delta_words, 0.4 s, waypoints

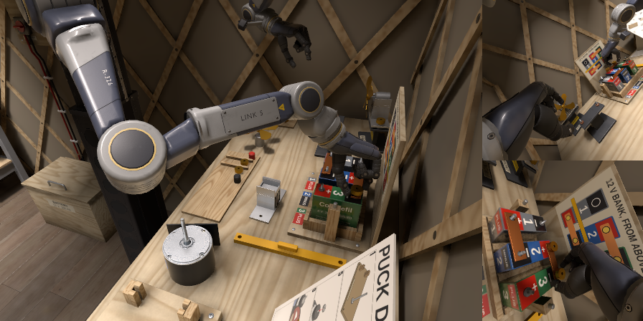R 221 442 518, 12 95 -28, 96 -3 29, 16, tips 15 25 124, 15 69 125, 7 44 71, -10 41 63, -22 40 58. L 167 313 980, 36 85 -37, -59 52 61, 31, tips 15 -15 125, 15 -78 125, 6 -43 74, -10 -41 66, -22 -39 59. Base. Camera 574, -3 57 82, 100 5 0

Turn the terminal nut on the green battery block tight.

R left 1 near 2 tipnear 2 ccw 35 tipleft 2 close 1t500500500i501499500m500500503r500500502l501500501 L right 0 tipaway 0 close 1t500501500i500500500m500499499r500500499l500500499 B500500500
